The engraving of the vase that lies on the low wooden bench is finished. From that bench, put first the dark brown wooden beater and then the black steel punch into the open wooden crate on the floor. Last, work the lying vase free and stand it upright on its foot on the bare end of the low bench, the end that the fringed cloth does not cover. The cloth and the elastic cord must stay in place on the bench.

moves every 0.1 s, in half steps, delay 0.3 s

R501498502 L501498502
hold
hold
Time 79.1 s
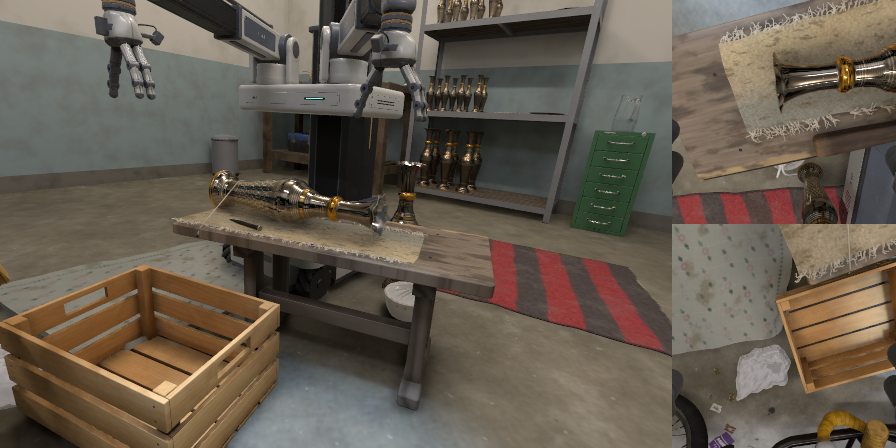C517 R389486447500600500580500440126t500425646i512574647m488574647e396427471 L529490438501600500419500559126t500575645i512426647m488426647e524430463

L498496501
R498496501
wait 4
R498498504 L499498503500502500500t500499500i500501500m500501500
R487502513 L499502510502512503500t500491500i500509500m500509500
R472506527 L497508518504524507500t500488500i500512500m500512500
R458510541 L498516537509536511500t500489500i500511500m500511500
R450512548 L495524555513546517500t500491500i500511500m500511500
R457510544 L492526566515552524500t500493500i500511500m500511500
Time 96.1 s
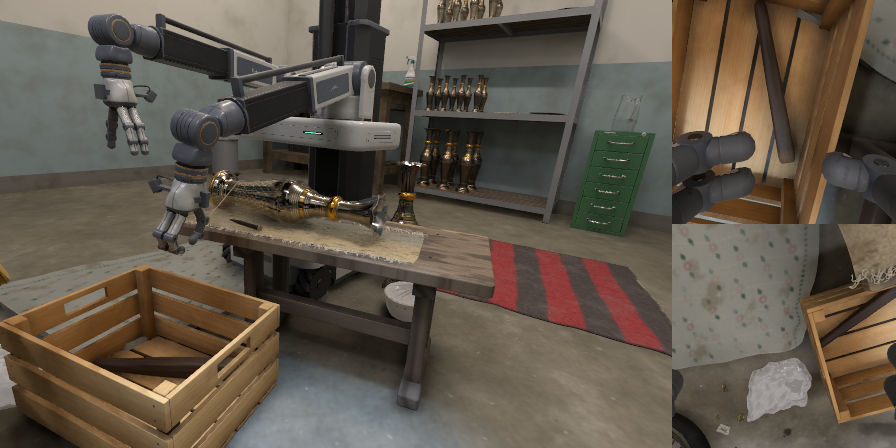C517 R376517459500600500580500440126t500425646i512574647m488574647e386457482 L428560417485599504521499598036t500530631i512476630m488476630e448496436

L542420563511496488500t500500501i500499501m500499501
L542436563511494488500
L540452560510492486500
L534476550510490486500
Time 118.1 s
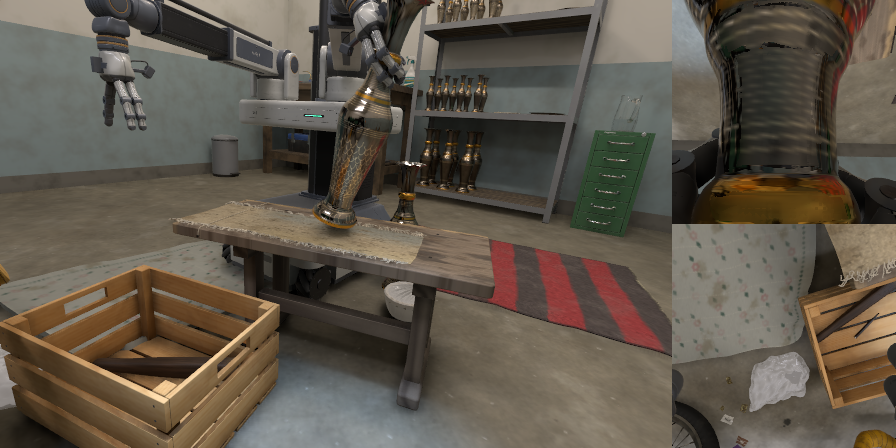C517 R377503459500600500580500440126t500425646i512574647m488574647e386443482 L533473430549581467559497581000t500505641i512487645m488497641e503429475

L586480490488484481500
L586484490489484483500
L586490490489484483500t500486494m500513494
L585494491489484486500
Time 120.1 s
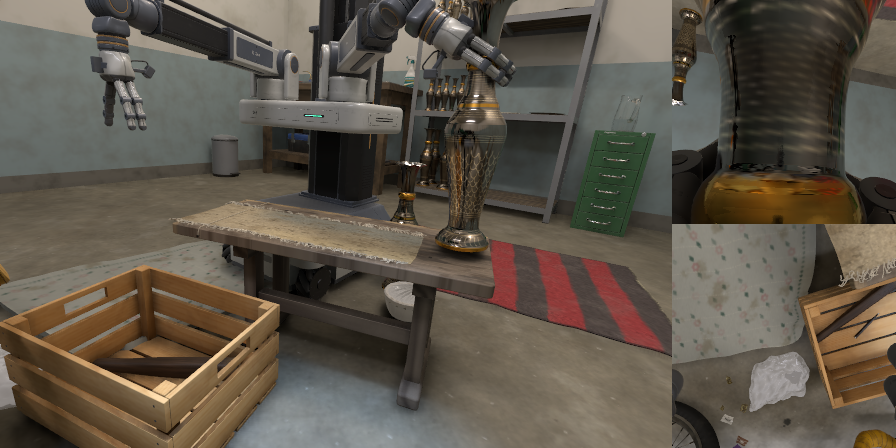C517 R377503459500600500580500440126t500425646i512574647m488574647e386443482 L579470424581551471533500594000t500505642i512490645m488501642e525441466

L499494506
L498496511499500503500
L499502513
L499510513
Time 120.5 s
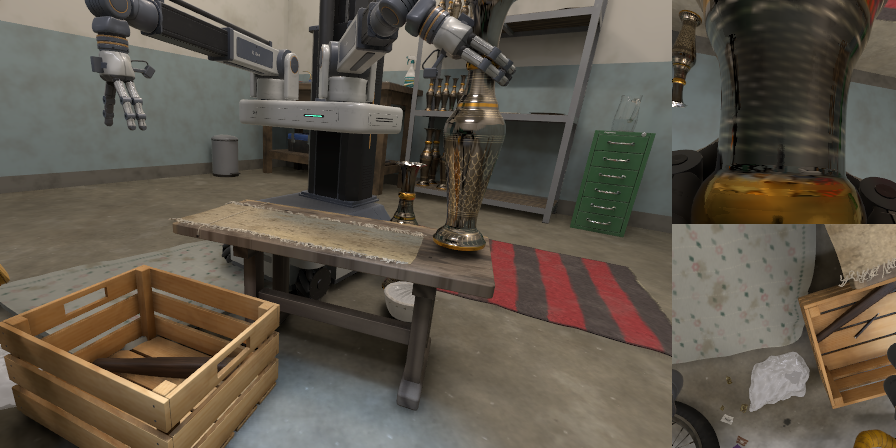C517 R377503459500600500580500440126t500425646i512574647m488574647e386443482 L579470424581551472533500594000t500505642i512490645m488501641e525441466

L502514506503500505500
L506512498504500507500
L507508493504500507500
L507502493503500505500i500503500m500517489
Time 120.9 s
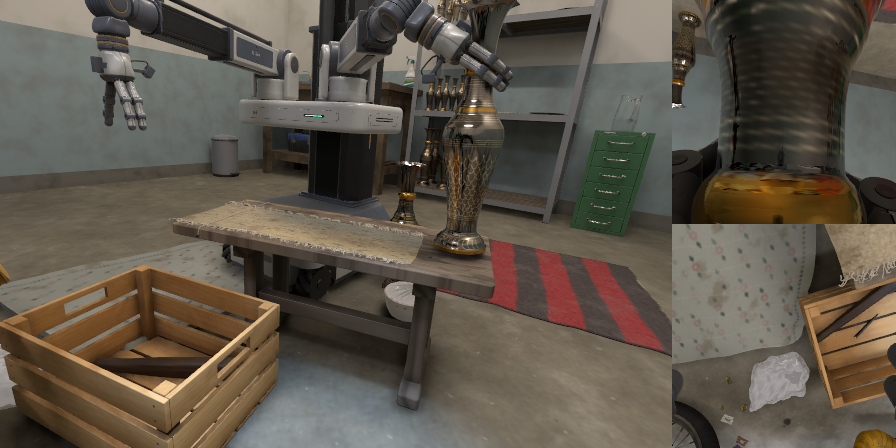C517 R377503459500600500580500440126t500425646i512574647m488574647e386443482 L579473426581552471533500594000t500505643i512490645m488501641e525443468

L504496495503500505500
L502496499
hold
hold
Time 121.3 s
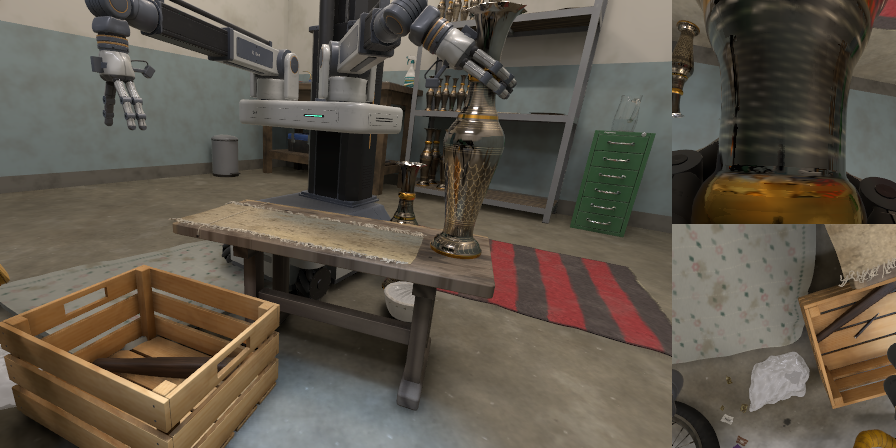C517 R377503459500600500580500440126t500425646i512574647m488574647e386443482 L581476425580554473533499594000t500505642i512490645m488501641e527444466

hold
L500500500499500498500t500492497i500502500m500509495
Lt500499500i500500499m500501500
Lt500501500i500498500m500499500
Lt500502500i500497500m500498500
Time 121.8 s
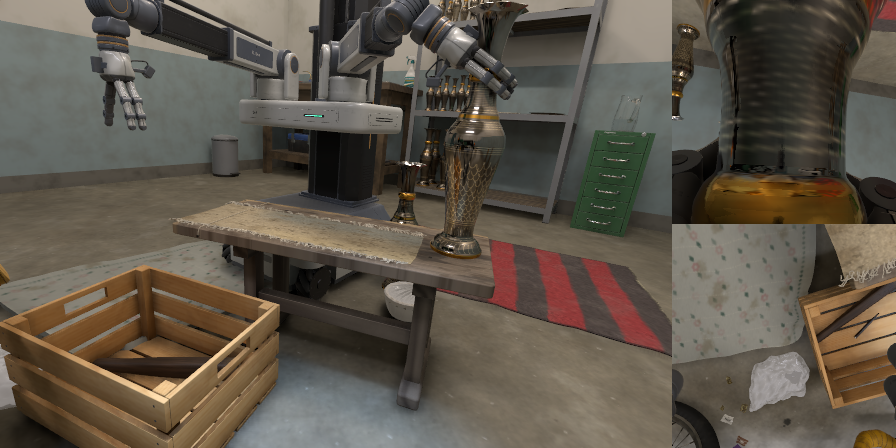C517 R377503459500600500580500440126t500425646i512574647m488574647e386443482 L581476424579555473534498594000t500505643i512489646m488501641e527444465

Lt500503499i500495500m500497499
Lt500509500i500491500m500489501
Lt500521501i500483501m500477504
Lt500533501i500477501m500471505
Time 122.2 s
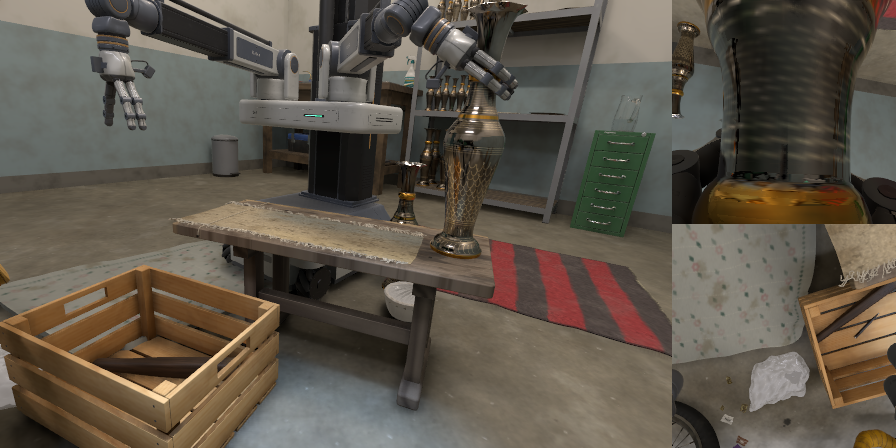C517 R377503459500600500580500440126t500425646i512574647m488574647e386443482 L581476424579554473534498594000t500508643i512487646m488499642e527444465

Lt500532500i500484501m500475503
Lt500517500m500484501
Lt500501501m500491500
Lt500494501
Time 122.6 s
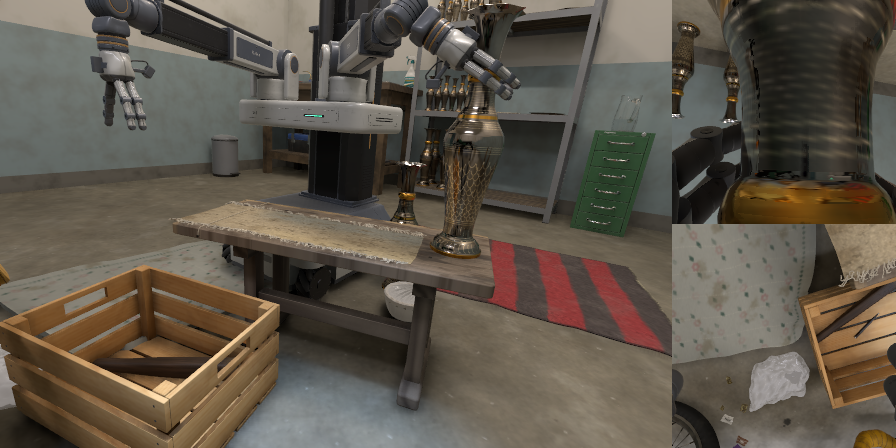C517 R377503459500600500580500440126t500425646i512574647m488574647e386443482 L581476424579554472534498594032t500526644i512473646m488481645e527444465

L498494504t500504501i500489500m500488500
L493492504t500516500i500481500m500480500
L489488505t500517500i500481500m500481500
L487488506
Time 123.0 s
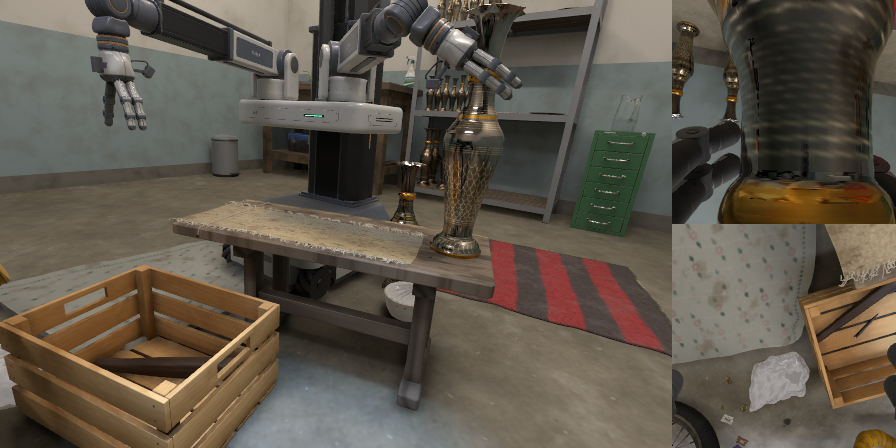C517 R377503459500600500580500440126t500425646i512574647m488574647e386443482 L581476424579554473534498594057t500539645i512464647m488465646e527444465

L484486508
L479484508
L466474514
L448462519
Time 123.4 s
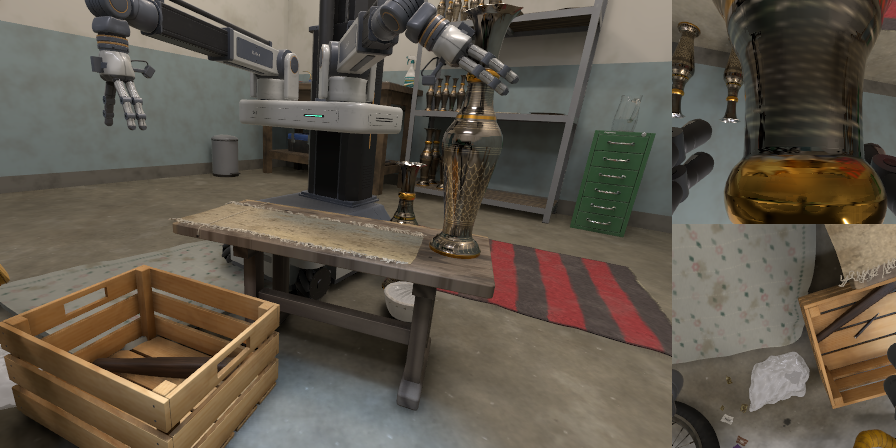C517 R377503459500600500580500440126t500425646i512574647m488574647e386443482 L579474425579554473534498594093t500556645i512445647m488446646e525443466

L431454525
L418452528
L417456529
L422464526
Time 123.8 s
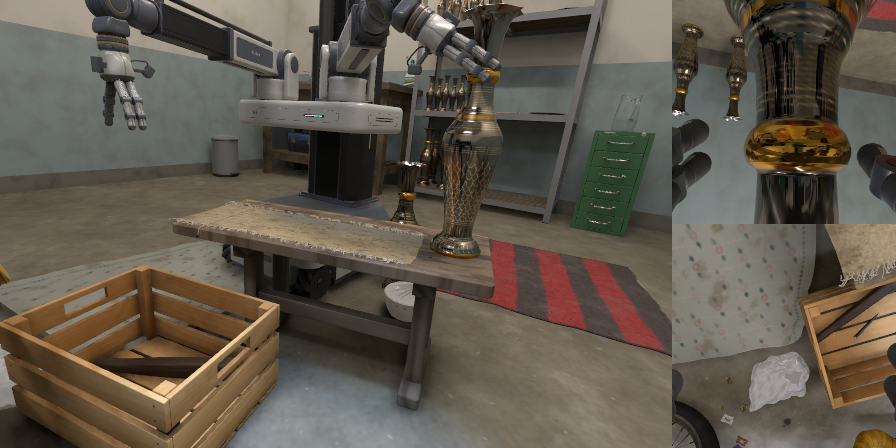C517 R377503459500600500580500440126t500425646i512574647m488574647e386443482 L570469428579555473534498594095t500556645i512444647m488445646e520439469

L436474522
L450484515
L469490508
L487496501
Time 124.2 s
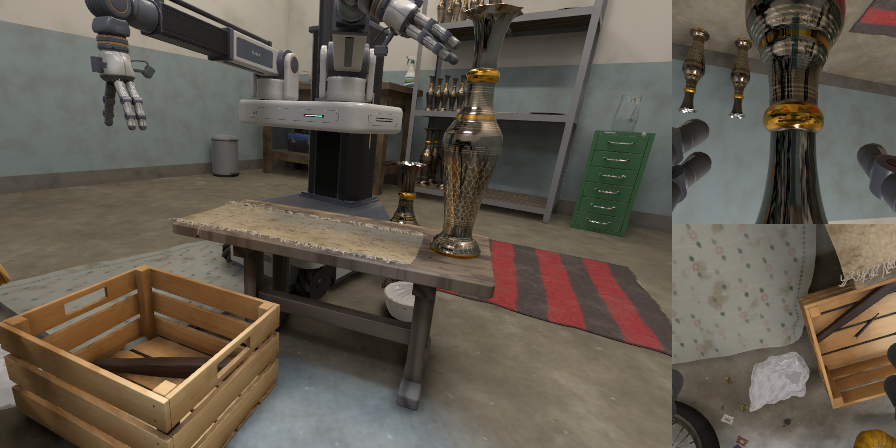C517 R377503459500600500580500440126t500425646i512574647m488574647e386443482 L553461433579554472534499594095t500557645i512444647m488445646e506433474

hold
L501498502
hold
hold
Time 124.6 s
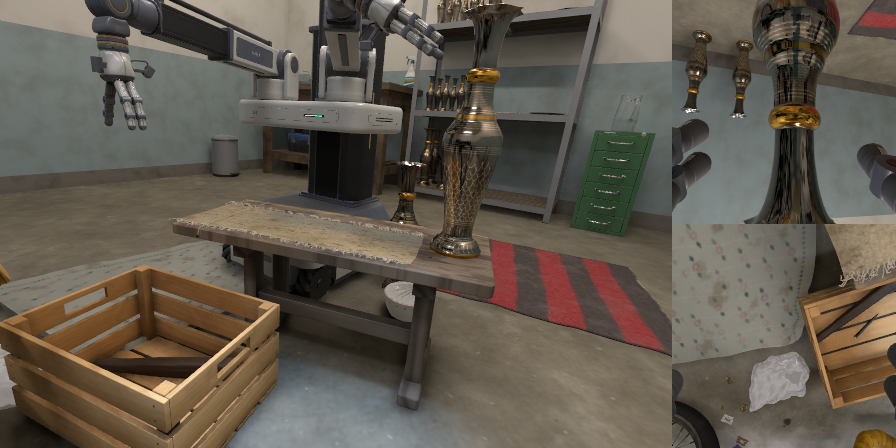C517 R377503459500600500580500440126t500425646i512574647m488574647e386443482 L547459434579554473533498594095t500557645i512444647m488445646e501431476

hold
hold
hold
hold
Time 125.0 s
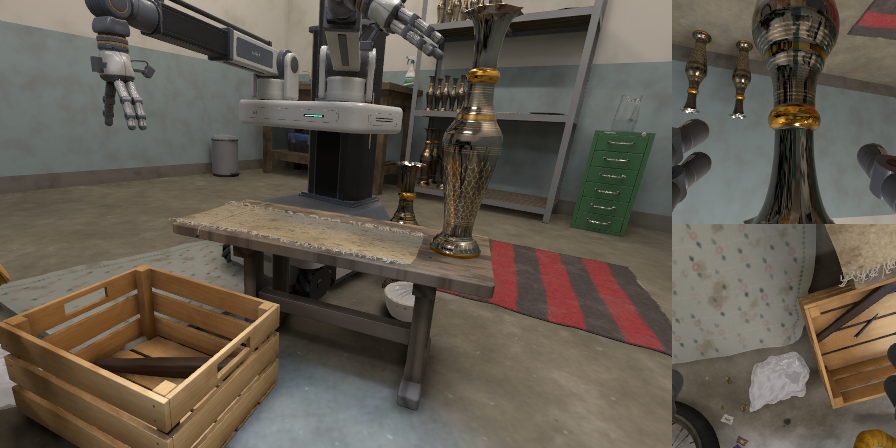C517 R377503459500600500580500440126t500425646i512574647m488574647e386443482 L547459435579555473533498594095t500557645i512444647m488445646e501431476

hold
hold
hold
hold
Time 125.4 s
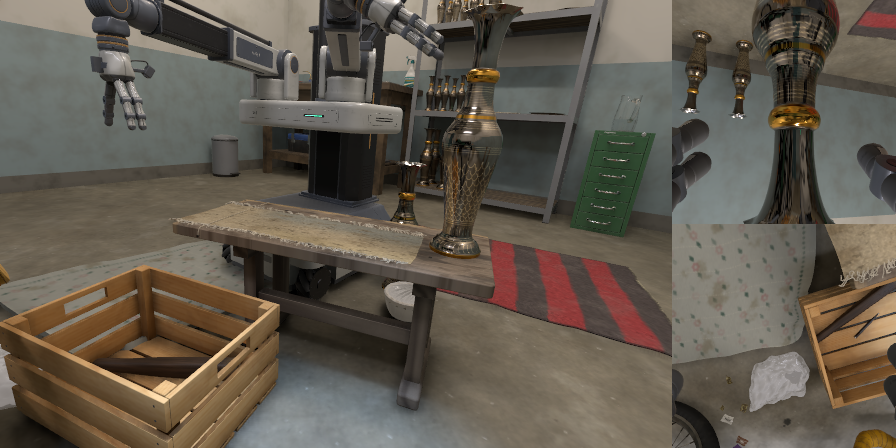C517 R377503459500600500580500440126t500425646i512574647m488574647e386443482 L547459435579555473533498594095t500557645i512444647m488445646e501431476

done
